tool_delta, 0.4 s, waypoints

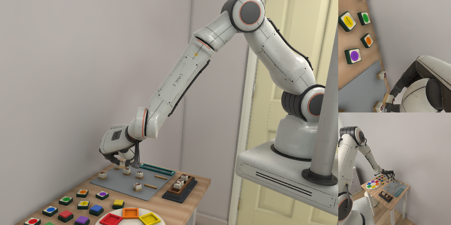R -147 443 983, 14 75 64, -98 0 22, 5, tips 21 48 177, 23 85 179, 9 63 90, -14 60 80, -31 59 72. Base. Camera 1326, 1 24 97, 100 -6 0

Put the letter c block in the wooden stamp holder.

R492464508468507461495t501508498i501493498m500500500r500500500l501500500 B500500500
